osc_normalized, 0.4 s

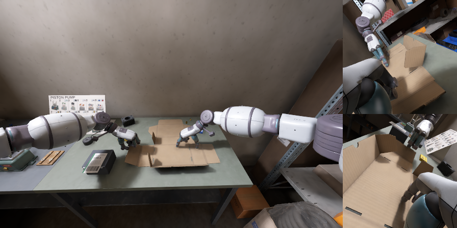R 752 -102 20, 0 2 -100, 7 100 2, 77, tips 24 -11 151, 22 120 155, 9 54 93. L 708 239 43, 0 -17 -98, -3 98 -17, 10, tips 24 -23 134, 30 -52 80, 8 -54 93. Base. Head 0 33. Camera 212 2 623, 84 0 -54, 0 -100 0

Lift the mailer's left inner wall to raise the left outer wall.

[0.000, 0.000, 0.000, 0.000, 0.000, 0.000, -0.27, 0.000, 0.000, 0.000, 0.000, 0.000, 0.000, 0.000, 0.000, 0.000, 0.006, -0.214, 0.121, -0.323, -0.011, 0.004, 0.89, 0.000, 0.000, 0.000, 0.000, 0.000, 0.000, 0.000, 0.000, 0.000, 0.000, 0.000, 0.000, 0.000, 0.000]
